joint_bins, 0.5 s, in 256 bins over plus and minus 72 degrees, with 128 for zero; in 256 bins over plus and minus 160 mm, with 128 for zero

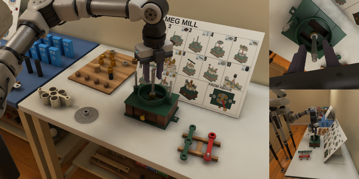R joints -6 108 82 99 71 94 42, 590 -356 154, 0 0 -100, 69 -73 0, 34. Torso joints 605. Base. Camera -114 -543 645, 75 27 -60, 33 -95 -1

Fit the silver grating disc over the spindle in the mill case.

126 134 121 125 122 134 130 80 128 128 128 128
